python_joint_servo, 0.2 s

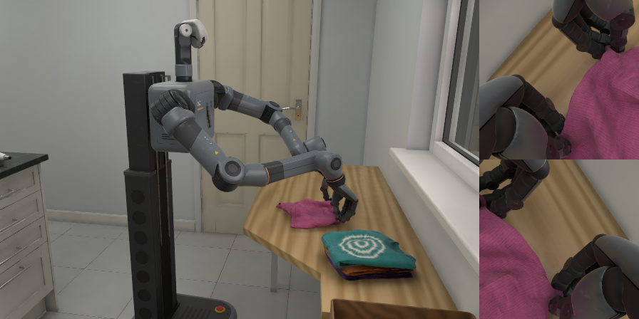R joints 42 18 -40 74 35 -71 12, 646 -50 37, -18 -11 -98, 84 50 -21, 0, tips 17 45 121, 25 59 126, 6 51 123, -13 49 121. L joints 59 47 -78 97 46 -57 62, 606 83 43, -17 2 -99, -96 21 17, 0, tips 18 -43 121, 25 -59 126, 6 -59 125, -13 -50 121. Torso joints 679. Base. Camera 626 -1461 614, -23 94 -26, 97 24 0
right.servo_j([0.739, 0.317, -0.698, 1.299, 0.618, -1.245, 0.212])
right.gripper.move(0.000)
right.move_thumb(0.017, 0.045, 0.121)
right.move_index(0.025, 0.059, 0.126)
right.move_middle(0.006, 0.051, 0.123)
right.move_ring(-0.013, 0.049, 0.121)
left.servo_j([1.021, 0.821, -1.370, 1.686, 0.798, -0.992, 1.081])
left.gripper.move(0.000)
left.move_thumb(0.018, -0.043, 0.121)
left.move_index(0.025, -0.059, 0.126)
left.move_middle(0.006, -0.059, 0.125)
left.move_ring(-0.013, -0.050, 0.121)
torso.move(0.679)
base.move(0.000, 0.000, 0.000)

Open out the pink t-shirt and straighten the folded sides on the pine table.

right.servo_j([0.728, 0.330, -0.692, 1.332, 0.613, -1.241, 0.208])
right.move_thumb(0.022, 0.075, 0.103)
right.move_index(0.023, 0.032, 0.113)
right.move_middle(0.006, 0.044, 0.119)
right.move_ring(-0.013, 0.050, 0.121)
left.servo_j([1.039, 0.827, -1.379, 1.691, 0.817, -1.002, 1.080])
left.move_thumb(0.023, -0.075, 0.103)
left.move_index(0.023, -0.032, 0.113)
left.move_middle(0.006, -0.045, 0.119)
left.move_ring(-0.013, -0.051, 0.121)
